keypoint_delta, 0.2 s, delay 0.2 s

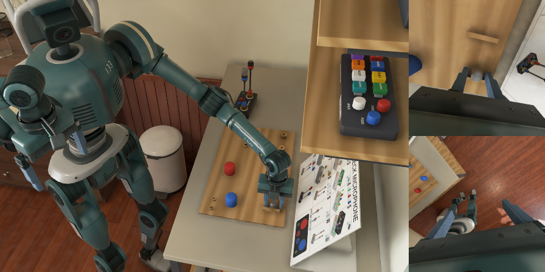R -339 619 567, 0 100 0, -60 0 -80, 110. L 170 1123 820, 0 100 0, 97 0 -25, 39. Base. Camera 1152, -4 69 72, 100 6 0

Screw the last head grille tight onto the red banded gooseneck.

R500500500 L500500500478499505523499494 B500500500
